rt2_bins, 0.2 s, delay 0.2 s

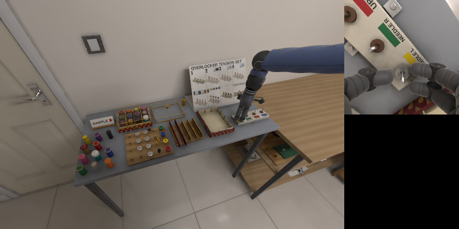R 808 -370 36, 0 1 -100, -92 39 0, 23, tips 0 -23 159, 15 22 160, -15 22 160. Base. Head 4 43. Camera 140 -1 659, 72 6 -69, 7 -100 -1

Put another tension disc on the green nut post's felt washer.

0 115 157 136 128 128 128 216 128 128 128 128 128 128 128 128 128 128 128 128 128 128
